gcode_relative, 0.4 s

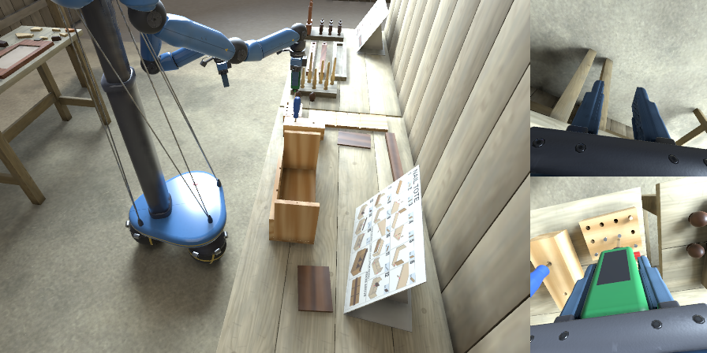R 647 52 196, 0 0 -100, 35 94 0, 46. L 329 238 120, 12 1 -99, 0 100 1, 36. Base. Camera 236 -1377 993, 13 71 -69, 98 -18 -1

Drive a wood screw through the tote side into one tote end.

T1 G91 G1 X-0.8 Y0.0 Z20.3 A0.0 B0.0 C0.0 S36.4
